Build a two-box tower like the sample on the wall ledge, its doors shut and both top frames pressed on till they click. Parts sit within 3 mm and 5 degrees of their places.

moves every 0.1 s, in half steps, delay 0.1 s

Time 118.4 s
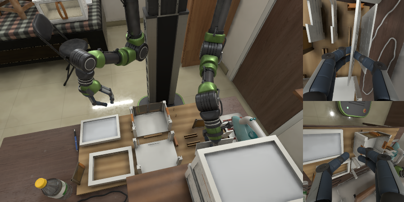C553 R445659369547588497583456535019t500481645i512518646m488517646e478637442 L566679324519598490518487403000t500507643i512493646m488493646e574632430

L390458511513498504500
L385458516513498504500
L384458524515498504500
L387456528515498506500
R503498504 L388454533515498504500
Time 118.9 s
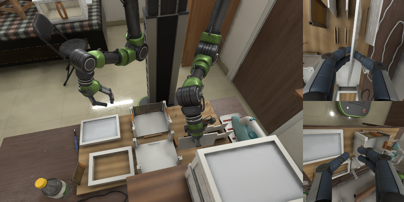C553 R445659369547588497583456535019t500481645i512518646m488517646e478637442 L543669327516599499520496402000t500507643i512493646m488493646e566627422

L390452537513498504500
L393452541512498502500t500473482i500528483
L396450544512498502500
L396450550512498502500
L399452556512498502500
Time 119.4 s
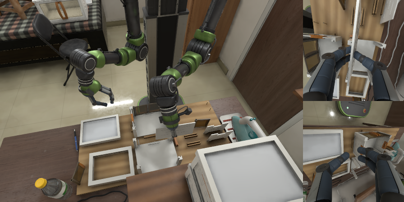C553 R445659369547588497583456535019t500481645i512518646m488517646e478637442 L518659334514599510521507403000t500507643i512493646m488493646e554621417

L406464557512498500500
L413480556510498500500
L436510544508498501500
L462532530
L484534515
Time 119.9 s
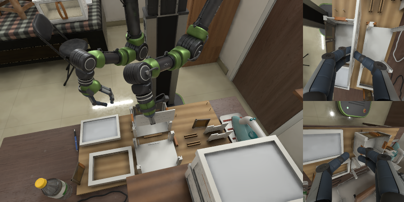C553 R445659369547588497583456535019t500481645i512518646m488517646e478637442 L498654346513597518523515404000t500507643i512493646m488493646e543616416

L497524507t500473483m500528483
L501512504500500500500
hold
hold
hold
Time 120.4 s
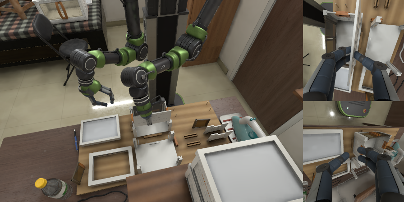C553 R445659369547588497583456535019t500481645i512518646m488517646e478637442 L496659348513597519523516404000t500507643i512493646m488493646e542616417

hold
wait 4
L502508500502500500500t500474484i500529482m500528482
L502516500504500501500
L502520500
L502518502
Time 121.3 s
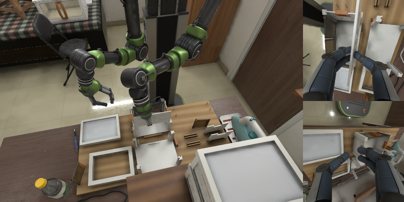C553 R445659369547588497583456535019t500481645i512518646m488517646e478637442 L495660348513597520523517404000t500507643i512493646m488493646e542616416

L502514502
L502512502
L502508502
hold
hold
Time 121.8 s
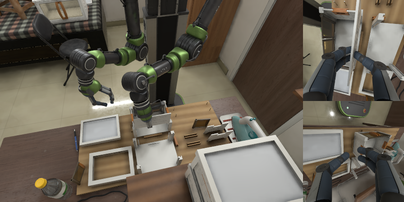C553 R445659369547588497583456535019t500481645i512518646m488517646e478637442 L496664347513597521523518404000t500507643i512493646m488493646e542616416

hold
L501520504
L501544504
L503568504
L502576502
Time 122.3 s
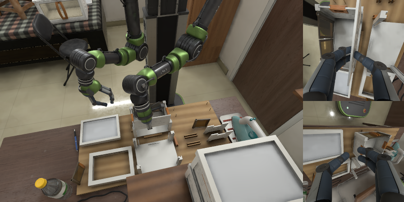C553 R445659369547588497583456535019t500481645i512518646m488517646e478637442 L495669348513597521523518404000t500507643i512493646m488493646e543616417

L502574502t500474485i500529481
L500562502
L500544502
L500526502
L502512502
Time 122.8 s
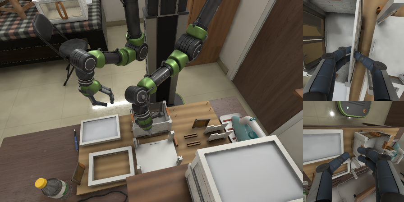C553 R445659369547588497583456535019t500481645i512518646m488517646e478637442 L495683347513597521523518404000t500507643i512493646m488493646e542615416

L503504504500500500500t500480490i500523487m500522488
Lt500493497i500508496m500508496
Lt500501500i500499500m500499500
Lt500502500i500498500m500498500
Lt500503500i500497500m500497500
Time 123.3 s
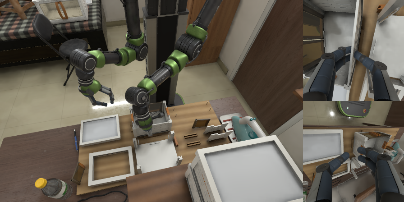C553 R445659369547588497583456535019t500481645i512518646m488517646e478637442 L496684348513597521523518404000t500509644i512491647m488491646e542615416

hold
Lt500502500
Li500498500m500498500
Lt500502501i500498500m500498500
Lt500503501i500498500m500498500
Li500498500m500498500
Lt500502501
hold
Lt500501501
Rt500499500i500501500m500501500
Rt500487503i500513503m500513503
Rt500458503i500540503m500542503
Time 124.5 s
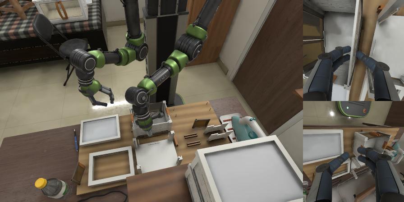C553 R445659369547588497583456535019t500481645i512518646m488518646e478637442 L496685348513597521523518404012t500515645i512486646m488486646e542615416

Rt500435493i500568492m500561496
Rt500432480i500562486m500563486
Rt500452477i500549478m500550478
hold
hold
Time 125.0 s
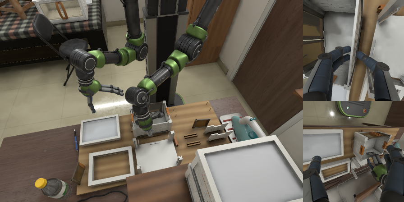C553 R445659369547588497583456535126t500406634i512589638m488589639e478637442 L496685348513597521523518404012t500515646i512486646m488486646e542615416

hold
L502476502
L501452504t500504500i500496500m500496500
L497434517t500510500i500490500m500490500
L493430535
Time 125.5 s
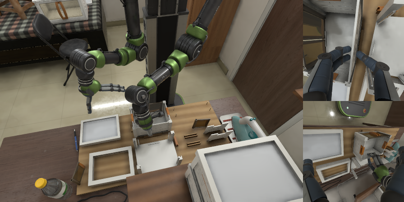C553 R445659369547588497583456535126t500398627i512601630m488602629e478637442 L496681348513597521523518404013t500516646i512485646m488486646e542616417

L503428560500496500500
L521430572500490502500
L561444551503482504500
L598464519503476506500
L624484493505472507500
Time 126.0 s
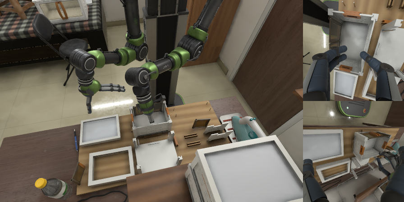C553 R445659369548588497583456535126t500398627i512601630m488602629e478637442 L498666358510597521528518406032t500525646i512476647m488476646e547622424

L631494482503470508500
L631496484503468508500
L632494490501468508500
L632492500501470508500
L633490508499470508500
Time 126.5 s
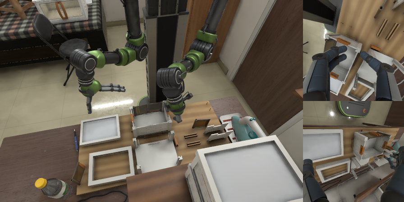C553 R445659369547588497583456535126t500398627i512601630m488602629e478637442 L526664356498597524547522415032t500525646i512476647m488476646e562629428

L632488516499470506500
L631486522499468506500
L628486531499468508500
L626484541499468508500
L621482550499468508500
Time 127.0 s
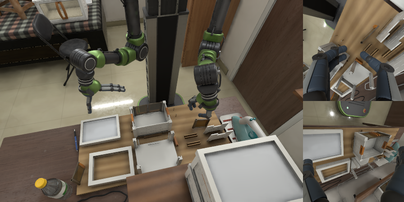C553 R445659369547588497583456535126t500398627i512601630m488602629e478637442 L552662358488597522563525427032t500525646i512476647m488476646e575634436

L618478559499468506500
L611476566497468507500
L607474575497466507500
L600472582497466507500
L596470586495464507500
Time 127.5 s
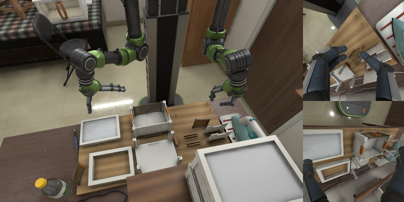C553 R445659369547588497583456535126t500398627i512601630m488602629e478637442 L580657371475596515579529446032t500525646i512476647m488476646e582637450

L594472585495462509500
L593478579495460509500
L595488564495458509500
L595498550495458507500
L597506540495458507500
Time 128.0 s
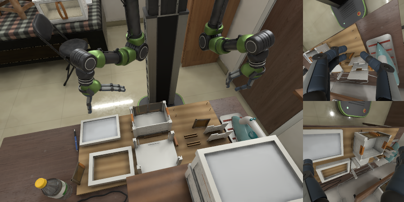C553 R445659369547588497583456535126t500398627i512601630m488602629e478637442 L601651389465594502589534470032t500525646i512476647m488476646e582637463

L597510538495458507500
L595512540495456507500
L594514544493456507500
L591512551493456505500
L587512555491458505500
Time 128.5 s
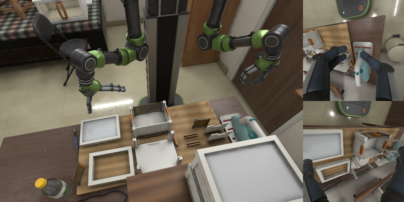C553 R445659369547588497583456535126t500398627i512601630m488602629e478637442 L622653397461591485592539499032t500525646i512476647m488476646e580637464

L582510560491458505500
L579510565491458505500
L576510571490456504500
L572510574490456504500
L562510571492460501500
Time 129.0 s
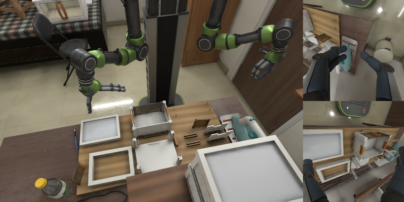C553 R445659369547588497583457535126t500398627i512601630m488602629e478637442 L641656410465587466586545526032t500525646i512476647m488476646e579637463

L551508565494466501500
L538504553494474501500
L526502538496482501500
L514502522498490500500
hold
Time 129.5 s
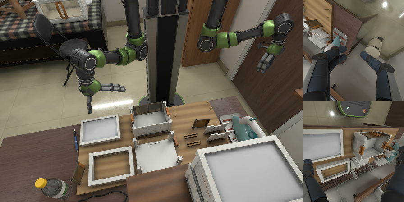C553 R446659369547588497583457535126t500398627i512601630m488602629e478637442 L652657423473584453576548543032t500525646i512476647m488476646e578637462

L501500504500498500500
hold
hold
L498498502
R500490502e500492500 L498490502e500492500
R500476502e500478500 L498476502e500478500
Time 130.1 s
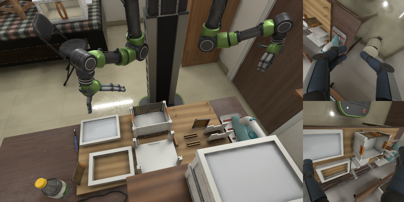C553 R446659369547588497583457535126t500398627i512601630m488602629e478637442 L653657424474584452575548545032t500525646i512476647m488476646e578637462

R498458500e500462498 L500460502e502462500
R498444500e497452496 L500444502e504452499
R498438502e497448496 L500438502e504448499
R500440502e498448498 L500440500e504448499
R500446502e500448500 L500446500e500448500
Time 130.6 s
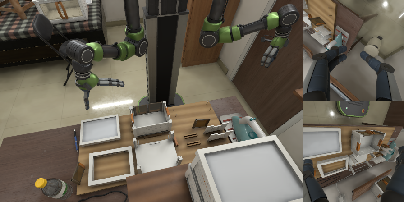C553 R445648369547588497583457535126t500398627i512601630m488602629e477629441 L653647424474584453575548545032t500525646i512476647m488476646e579629462

R500450502e500448500 L500448502e500448500
R500448502e500448500 L498448502e500448500
R500450502e500450500 L498448502e498450500
R498450502e500450500 L498450502e498450500
R498460502e503450504 L500460502e494450501
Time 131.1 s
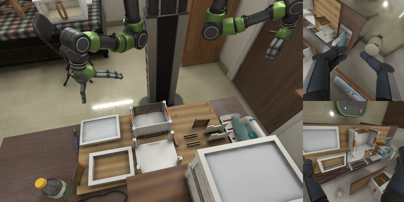C553 R446637369547588497583457535126t500398627i512601630m488602629e477618441 L653635424474584453575548545032t500525646i512476647m488476646e579618462

R498474502e503462506 L500476502e494462501
R500490502
hold
hold
hold
B500499500
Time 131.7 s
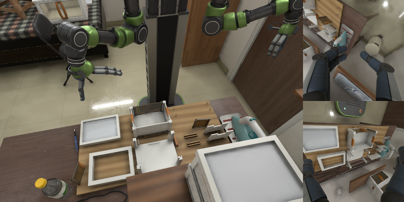C553 R446633369547588497583456535126t500398627i512601630m488602629e478611442 L653631424474584453575548545032t500525646i512476647m488476646e578611462

B500494500
B500485500
B500476500
B500467500
B500459500
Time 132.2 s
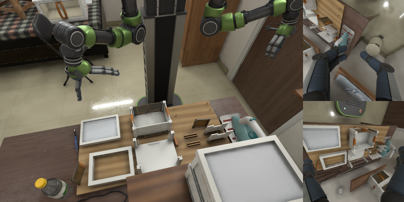C553 R441632368547588497583457535126t500398627i512601630m488602629e472611441 L649632423474584452575549545032t500525646i512476647m488476646e572611461

B500451500
L496496501 B500446500
B500442500
B500438500
B500435500
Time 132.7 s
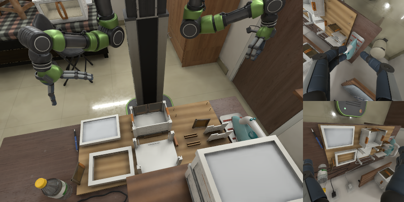C553 R413632362547588497583457535126t500398627i512601630m488602629e446611435 L621631417474584453575548545032t500525646i512476647m488476646e546611455

B500435500
B500435500
B500437500
B500440501
B500444501
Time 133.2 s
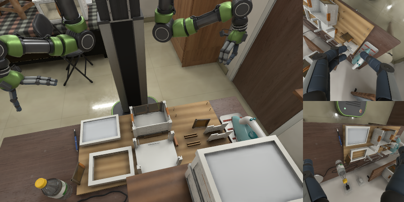C553 R378633355547588497583456535126t500398627i512601630m488602629e411611428 L586631409475584453575548545032t500525646i512476647m488476646e511611447

B500449500
B500456500
B500464500
B500472500
B500481500
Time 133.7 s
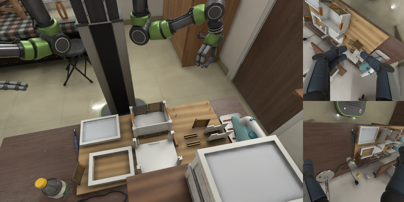C553 R352633349548588497583456536126t500398627i512601630m488602629e385611422 L560631404475584453575548545032t500525646i512476647m488476646e485611442

B500490500
hold
hold
hold
hold
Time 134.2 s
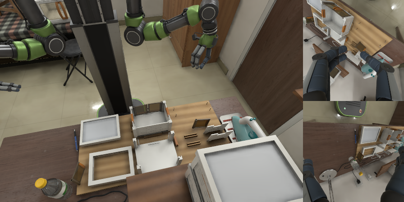C553 R348632348547588497583456536126t500398627i512601630m488602629e380611421 L555631403475584452575548545032t500525646i512476647m488476646e480611441

hold
hold
R504472501500496500500
R520448501498492502500t500505503i500495503m500495503
R547448505499480508500t500512508i500488507m500487508
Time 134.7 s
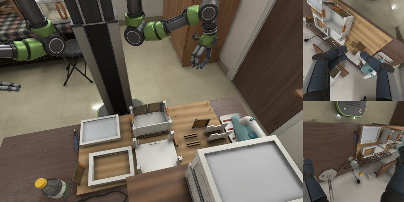C553 R348632348547588498583456536126t500398627i512601630m488602629e380611421 L555631403475584452575548545032t500525646i512476647m488476646e480611441

R574468507498470512500t500506505i500495504m500495504
R587494513498462512500i500498501m500499500
R588510519496460513500t500504503i500496502m500497501
R583518526496458513500t500502500i500497501m500497500
R577518529494458513500t500501500i500496502m500496502
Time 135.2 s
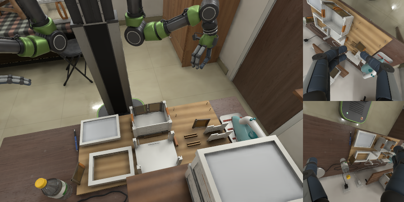C553 R361625349540591505577463552126t500405633i512594634m488595634e381610426 L555631403474584453575548545032t500525646i512476647m488476646e480611441

R571518529494458513500t500506503i500497502
R567518526494460513500t500518510i500488506m500490506
R565526512494460513500t500501502i500500501m500498502
R566538494492460513500t500504502i500495502m500494503
R568554469492460511500t500492495i500505497m500503498
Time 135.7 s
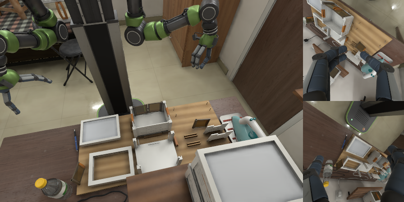C553 R379630355525596512558475577126t500418641i512584640m488586638e378608440 L555631403474584452575548545032t500525646i512476647m488476646e480611441

R573564450491462509500m500502499
R580570439493464509500
R586572438493466507500
R591572446491468507500i500501500
R596570453491466505500
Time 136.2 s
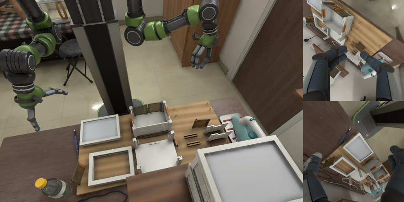C553 R395644345513598513535483592126t500411636i512588637m488589637e372609434 L555631403475584452575548545032t500525646i512476647m488476646e480611441

R599566462489466506500
R605564470489466506500
R608562479489466506500
R609562487490464504500
R610560493492464503500
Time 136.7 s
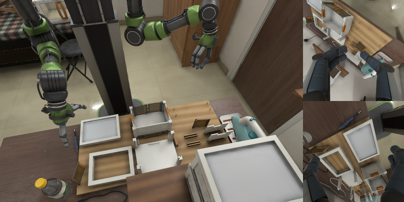C553 R418660336504600508510492599126t500410636i512589637m488589637e373611423 L555631403474584452575548545032t500525646i512476647m488476646e480611441

R609560495492466503500
R603564484492470501500
R592570466492476501500
R572572440494484501500
R552570419
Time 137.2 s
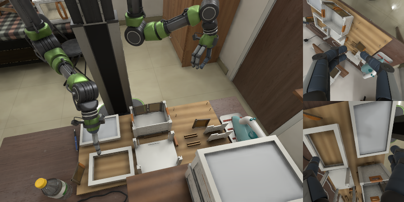C553 R439672334499600503487497599126t500410636i512589637m488589637e381611412 L555631403474584452575548545032t500525646i512476647m488476646e480611441

R534564404498496498500
R521556400
R510544409
R503534427500500498500
R499522452
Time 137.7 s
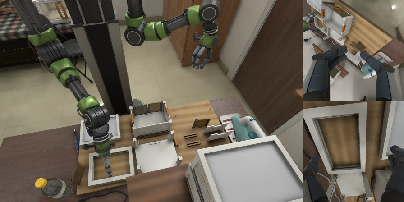C553 R450688313499600502481498598126t500410636i512589637m488589637e395606394 L556631403474584453575548545032t500525646i512476647m488476646e480611441

R497512470
R498504486
hold
hold
hold
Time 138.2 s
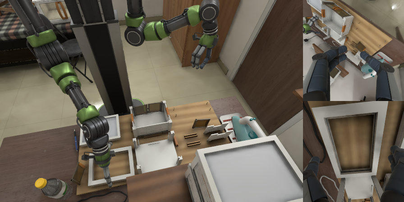C553 R450692306500600502481498598126t500410636i512589637m488589637e399603386 L555631403474584452575548545032t500525646i512476647m488476646e480611441

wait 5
R496498503
hold
hold
hold
R500518500
R502534502
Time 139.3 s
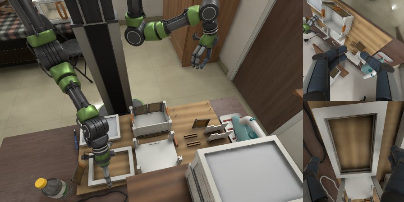C553 R450692306500600502481498598126t500410636i512589637m488589637e399603387 L555631403474584452575548545032t500525646i512476647m488476646e480611441

R502540502
R502532502
R500518502
hold
hold
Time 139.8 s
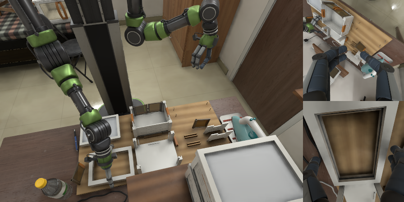C553 R451699306499600502481498598126t500410636i512589637m488589637e402601383 L555631403474584452575548545032t500525646i512476647m488476646e480611441

Rt500502502i500496503m500496503
R498498500t500510507i500488508m500488508
Rt500511507i500488508m500488508
Rt500511507i500488507m500488507
Rt500501500i500498500m500498500
Rt500506502i500495501m500495501
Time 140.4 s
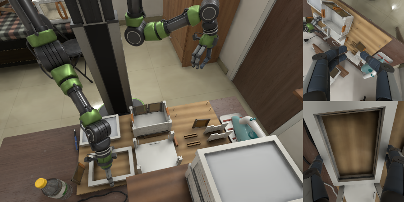C553 R451699306499600502481498598126t500417641i512581643m488581643e402601383 L555631403474584452575548545032t500525646i512476647m488476646e480611441

Rt500511505i500492503m500492503
Rt500514506i500490504m500490504
hold
R498498502
R498496502t500512505
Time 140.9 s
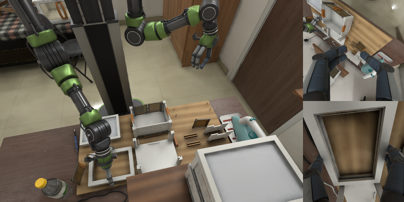C553 R451699306500600501481498598126t500418641i512581642m488581642e402601383 L555631403474584452575548545032t500525646i512476647m488476646e480611441

hold
R498496500
R498496500
hold
hold
R498470498500502500500
